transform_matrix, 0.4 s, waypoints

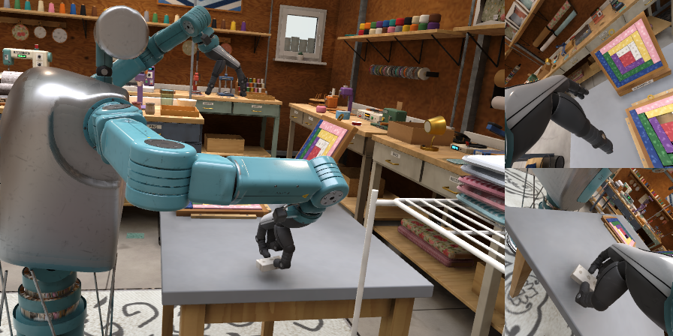R 359 -459 26, 0 0 -100, -2 100 0, 11, tips 18 28 107, 18 64 108, 6 44 67. L 510 114 312, 0 0 -100, -100 0 0, 96, tips 15 12 123, 21 -106 124, 4 -106 125. Base. Camera -106 -1160 411, 48 85 -23, 87 -48 8
right matrix: -1.000 -0.020 -0.003 0.359 -0.020 1.000 -0.001 -0.459 0.003 -0.001 -1.000 0.026; gripper: 0.011; thumb: 0.018 0.028 0.107; index: 0.018 0.064 0.108; middle: 0.006 0.044 0.067
left matrix: 0.001 -1.000 0.000 0.510 -1.000 -0.001 0.000 0.114 0.000 0.000 -1.000 0.312; gripper: 0.096; thumb: 0.015 0.012 0.123; index: 0.021 -0.106 0.124; middle: 0.004 -0.106 0.125
base: 0.000 0.000 0.000

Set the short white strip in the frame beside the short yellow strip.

right matrix: -0.976 -0.219 -0.001 0.379 -0.219 0.976 -0.003 -0.388 0.002 -0.003 -1.000 0.055; gripper: 0.000; thumb: 0.017 0.032 0.105; index: 0.019 0.059 0.106; middle: 0.006 0.045 0.063
left matrix: 0.000 -1.000 0.000 0.510 -1.000 0.000 0.000 0.114 0.000 0.000 -1.000 0.312
